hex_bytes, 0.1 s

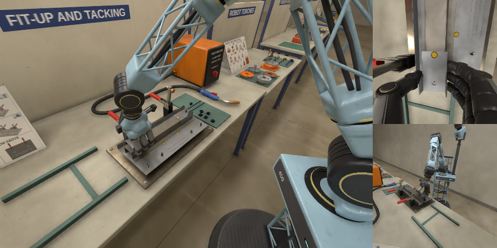R -179 515 498, -10 96 24, 71 24 -66, 52, tips 0 -40 175, 30 34 179, 0 36 179, -30 38 178. Base. Camera 1433, 3 64 77, 100 -5 0

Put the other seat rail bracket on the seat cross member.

8057F58127A48027F5C10800800800800800800800800800800800800800800800
